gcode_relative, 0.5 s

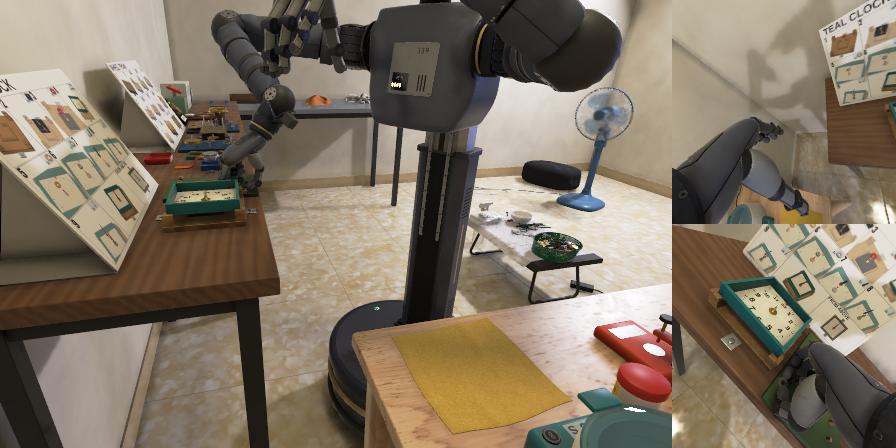R 476 -193 868, 0 0 -100, 96 -28 0, 4, tips 17 33 106, 18 60 107, 7 44 72, -10 40 63, -21 39 58. L 591 156 1153, 0 0 -100, -100 0 0, 96, tips 15 12 123, 21 -106 124, 4 -106 125, -13 -107 122, -28 -104 102. Base. Camera 947 544 1166, -67 -63 -40, -69 72 2

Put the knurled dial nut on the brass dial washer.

T1 G91 G1 X-0.4 Y0.0 Z27.6 A0.0 B0.0 C0.0 S0.0
T1 M100 (thumb) 1.1 3.3 -1.5
T1 M100 (index) 1.2 -3.3 -1.3
T1 M100 (middle) 0.1 0.1 -4.2
T1 M100 (ring) 0.1 0.0 -4.1
T1 M100 (little) 0.0 1.3 -2.2
